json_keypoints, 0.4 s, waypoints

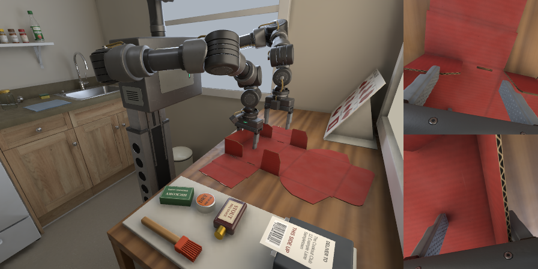R 420 90 19, -5 1 -100, -98 18 5, 71. L 507 213 83, -1 0 -100, 98 -18 -1, 89. Base. Camera 733 -659 431, -54 73 -42, 81 58 -5
{"right": {"points": [426.8, 89.0, 138.6, 464.9, 82.1, 16.3, 375.9, 98.4, 21.2]}, "left": {"points": [508.1, 212.6, 202.6, 560.9, 202.8, 82.1, 453.2, 222.4, 83.1]}, "base": [0.0, 0.0, 0.000]}

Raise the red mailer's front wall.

{"right": {"points": [426.7, 89.1, 127.4, 464.9, 82.3, 5.2, 376.1, 98.5, 10.0]}, "left": {"points": [542.4, 206.3, 231.0, 604.5, 194.5, 114.3, 492.9, 214.8, 108.1]}, "base": [-0.1, 0.0, 0.000]}
